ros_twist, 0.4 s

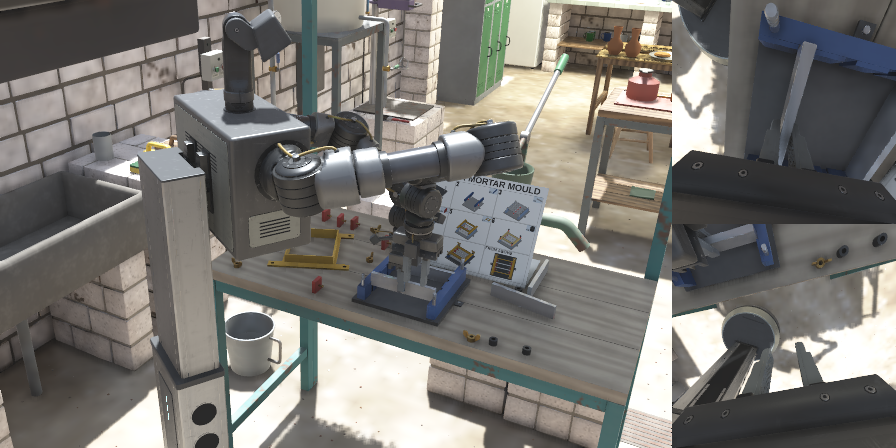R 402 -201 1072, 0 0 -100, 53 -85 0, 32. L 506 -8 923, 0 0 -100, 85 53 0, 12. Base. Camera -505 -1402 1933, 45 78 -43, 87 -49 1

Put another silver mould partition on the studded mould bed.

right_twist: {linear: {x: 0.000, y: 0.000, z: 0.000}, angular: {x: 0.00, y: 0.00, z: 0.00}}
right_gripper: {position: 0.032}
left_twist: {linear: {x: 0.000, y: 0.000, z: -0.037}, angular: {x: 0.00, y: 0.00, z: 0.00}}
left_gripper: {position: 0.000}
cmd_vel: {linear: {x: 0.000, y: 0.000}, angular: {z: 0.000}}
